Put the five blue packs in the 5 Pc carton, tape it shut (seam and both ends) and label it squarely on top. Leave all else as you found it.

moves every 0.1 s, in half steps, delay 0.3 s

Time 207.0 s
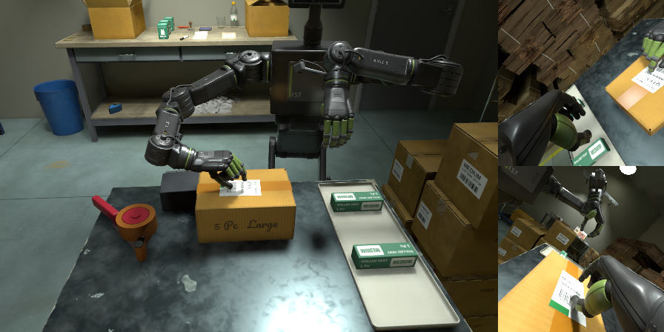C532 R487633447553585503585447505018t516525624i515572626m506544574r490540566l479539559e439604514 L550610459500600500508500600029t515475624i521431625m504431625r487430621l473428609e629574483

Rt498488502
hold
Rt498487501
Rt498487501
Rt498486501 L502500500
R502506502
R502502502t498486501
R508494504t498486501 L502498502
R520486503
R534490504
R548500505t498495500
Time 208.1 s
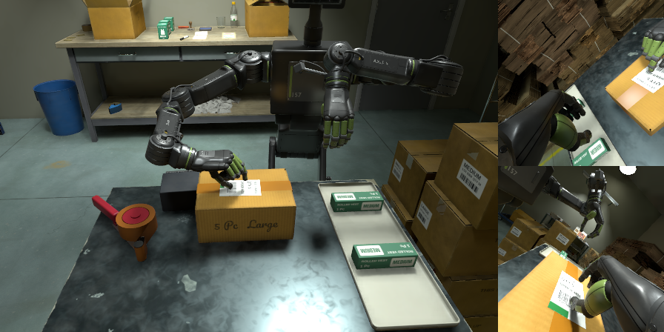C532 R488633447553585503585447505020t515523624i515572626m506544574r490540566l479539559e439604514 L550610459500600500508500600029t515475624i521431625m504431625r487430621l473428609e629574483

R542508506t499500500
R528520504t500507500
R518524503t501512500
R516526501t502515500
Rt502517500
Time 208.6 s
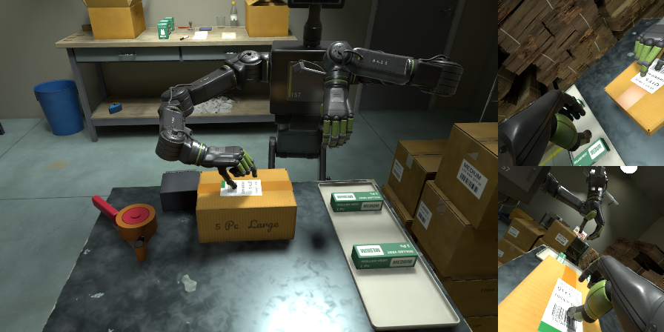C532 R495631448552585502585448505037t513506625i515572626m506544574r490540566l479539559e439604515 L550610459500600500508500600029t515475624i521431625m504431625r487430621l473428609e629574483

Rt502517500
Rt502514499
Rt502511499
hold
Rt501500500
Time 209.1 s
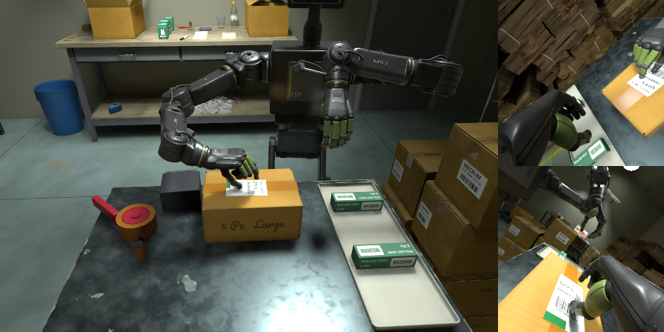C532 R496633448551586502586449505024t514519625i515572626m506544574r490540566l479539559e440604514 L550610459500600501508499600029t515475624i521431625m504431625r487430621l473428609e629574483

Rt501497501
R500494504t501495501
R500490504t500493501
R500482502t500492501
R502476502
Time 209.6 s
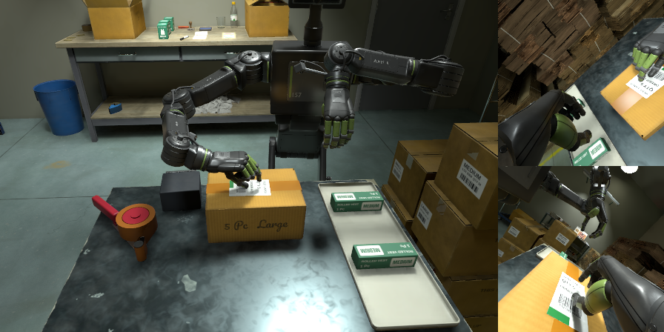C532 R497634448553585503585447505012t516531623i515572626m506544574r490540566l479539559e440605514 L550610459500600500507500600029t515475624i521431625m504431625r487430621l473428609e629574483

R508478502t499497500
R518484501t499499500
R528490498
R536494498
R532500500
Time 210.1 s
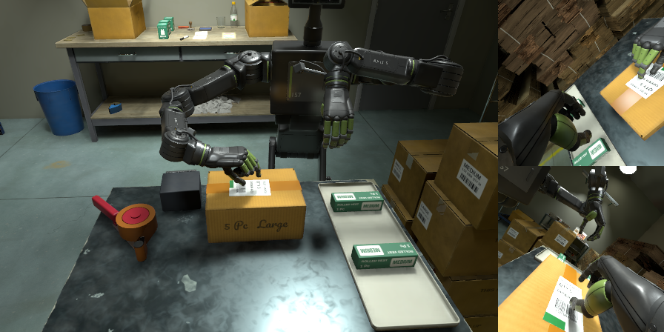C532 R497630448553585503585447505021t516522625i515572626m506544574r490540566l479539559e439604514 L550610459500600500508500600029t515475624i521431625m504431625r487430621l473428609e629574483

R520508501
R510512503
R504512502
R502512502
R502510502
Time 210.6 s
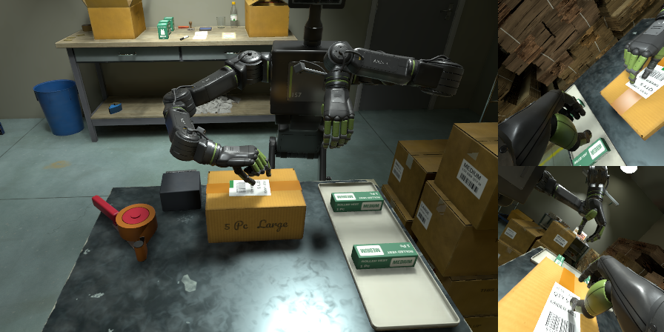C532 R504630448553585503585447505021t515522625i515572626m506544574r490540566l479539559e441604513 L550610459500600500508500600029t515475624i521431625m504431625r487430621l473428609e629574483

R502506502
hold
hold
hold
R502504502
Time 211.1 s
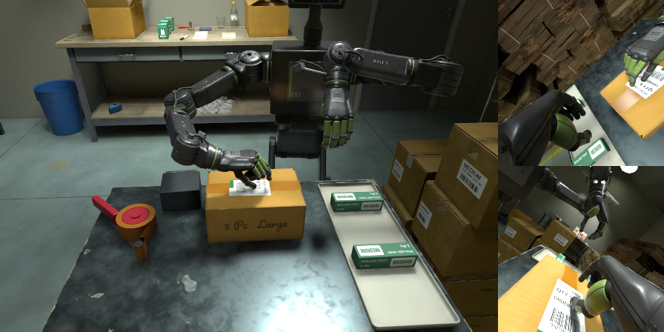C532 R504633447553585503585447505019t515524624i515572626m506544574r490540566l479539559e441606513 L550610459500600500508500600029t515475624i521431625m504431625r487430621l473428609e629574483

Rt500497500
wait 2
R504492504t500496501
R502480504
R502478502
R502482502t500501500
R502484502
R500478502
R492468500
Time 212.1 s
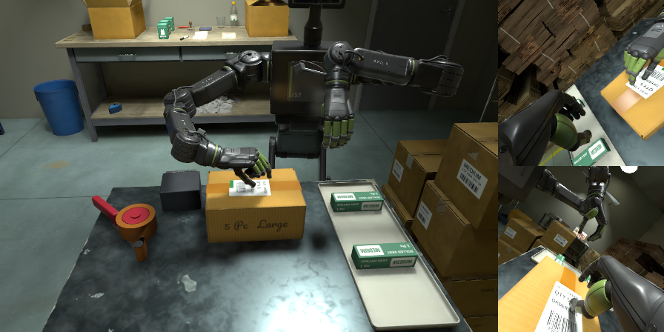C532 R504631448553585503585447505023t515520625i515572626m506544574r490540566l479539559e441605513 L550610459500600501507499600029t515475624i521431625m504431625r487430621l473428609e629574483

R482456501
R468438500
R454426501
R446426505
R441432513
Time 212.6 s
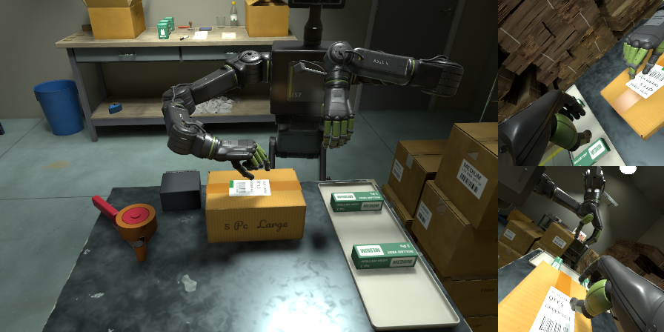C532 R502624447553585503585447505021t515522625i515572626m506544574r490540566l479539559e440602513 L550610459500600500508500600029t515475624i521431625m504431625r487430621l473428609e629574483

R434446530e477470523
R428460542
R427468548
R429472546
R444478537
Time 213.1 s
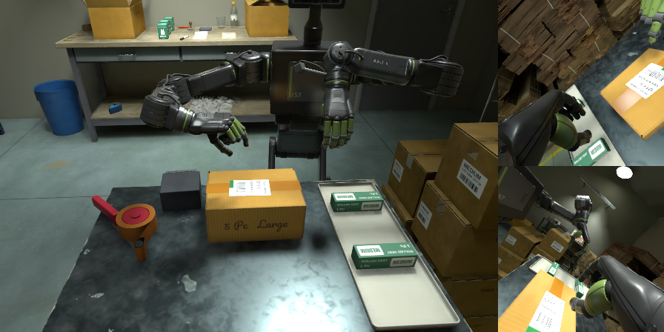C532 R486606450553585503585447505021t515522625i515572626m506544574r490540566l479539559e436593516 L550610459500600501508499600029t515475624i521431625m504431625r487430621l473428609e629573483

R465484524
R485490513
hold
hold
hold
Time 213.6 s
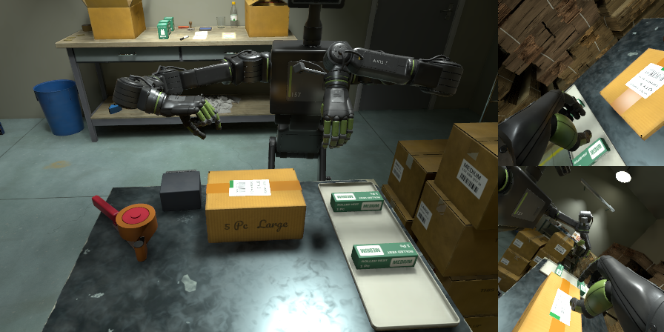C532 R469600461553585503584447505021t515522625i515572626m506544574r490540566l479539559e430590525 L550610459500600500508500600029t515475624i521431625m504431625r487430621l473428609e629574483

hold
hold
hold
hold
hold
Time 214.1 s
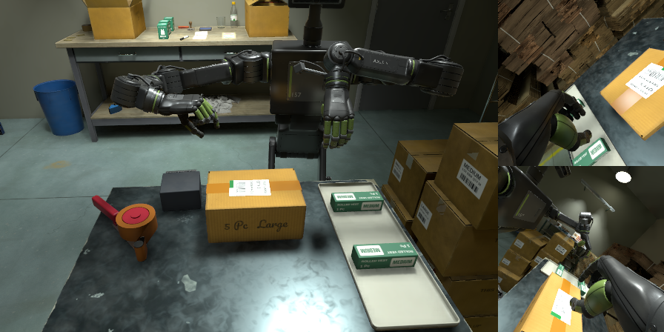C532 R469600461553585503585447505021t515522625i515572626m506544574r490540566l479539559e430590525 L550610459500600501508499600029t515475624i521431625m504431625r487430621l473428609e629574483

hold
hold
hold
hold
hold
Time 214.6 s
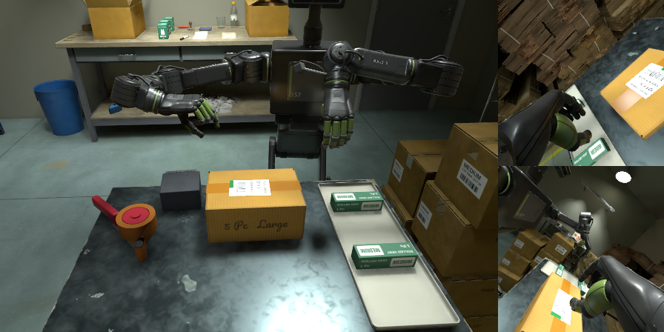C532 R469600461553585503585447505021t515522625i515572626m506544574r490540566l479539559e430590525 L550610459500600500508500600029t515475624i521431625m504431625r487430621l473428609e629574483

done
